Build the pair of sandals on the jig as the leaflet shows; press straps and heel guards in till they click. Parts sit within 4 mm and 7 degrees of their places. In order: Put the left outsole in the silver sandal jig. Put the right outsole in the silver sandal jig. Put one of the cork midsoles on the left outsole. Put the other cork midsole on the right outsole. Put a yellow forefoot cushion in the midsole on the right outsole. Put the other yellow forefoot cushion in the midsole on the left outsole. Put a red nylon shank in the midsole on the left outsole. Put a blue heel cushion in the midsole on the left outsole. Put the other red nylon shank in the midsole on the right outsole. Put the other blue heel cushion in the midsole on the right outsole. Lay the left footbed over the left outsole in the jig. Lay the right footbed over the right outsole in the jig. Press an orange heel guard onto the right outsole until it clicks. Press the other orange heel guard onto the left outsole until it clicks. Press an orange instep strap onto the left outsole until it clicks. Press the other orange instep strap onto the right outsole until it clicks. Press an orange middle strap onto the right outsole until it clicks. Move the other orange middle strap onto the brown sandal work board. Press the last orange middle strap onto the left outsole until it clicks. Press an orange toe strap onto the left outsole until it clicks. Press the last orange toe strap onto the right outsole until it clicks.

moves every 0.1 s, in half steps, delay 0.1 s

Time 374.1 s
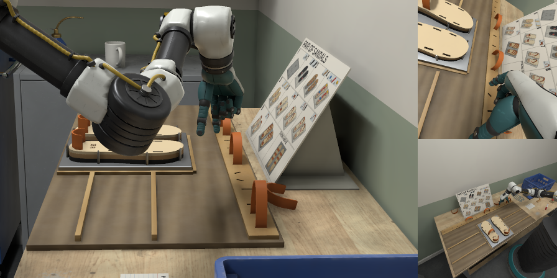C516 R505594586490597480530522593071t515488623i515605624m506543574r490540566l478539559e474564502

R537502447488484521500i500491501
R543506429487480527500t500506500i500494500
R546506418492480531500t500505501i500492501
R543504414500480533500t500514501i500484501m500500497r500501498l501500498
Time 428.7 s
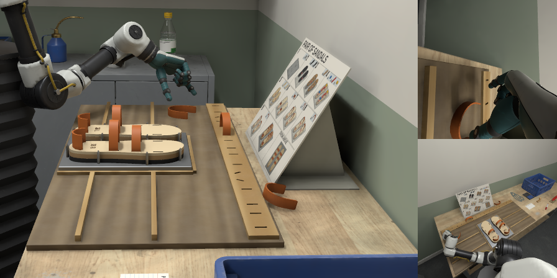C516 R488613751547579461564500577062t515494624i515599625m507543574r490540566l479539560e398601698

R533494575498478495500
R521496550500484496500
hold
R500498504
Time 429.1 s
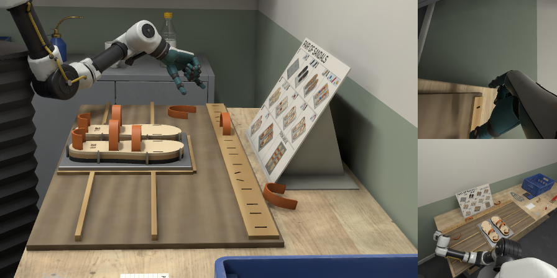C516 R495613766555576467551500586063t515494624i515600626m507543574r490540566l479539560e403597709

R496496498500500500500
hold
hold
hold
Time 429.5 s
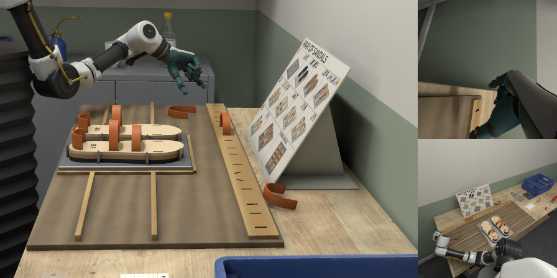C516 R495613767556576467550500586063t515494624i515600626m507543574r490540566l479539560e403597709

B494498500
B484495500
B472492500
B461488500
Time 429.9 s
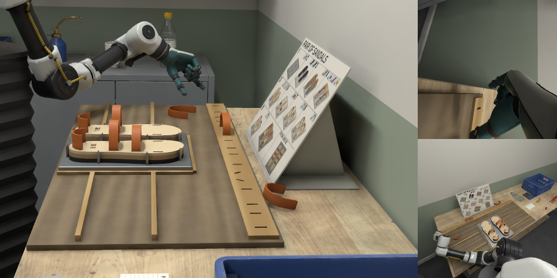C516 R494613764555576467550501586063t515494624i515600626m507543574r490540566l479539560e402597706

B452485500
B447484500
B444483500
B444483500
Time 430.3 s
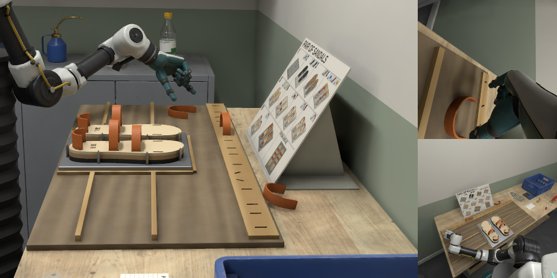C516 R487613742556576467551500586063t515494624i515600626m507543574r490540566l479539560e396597688

B448484500
B452485500
B461488500
B471491500
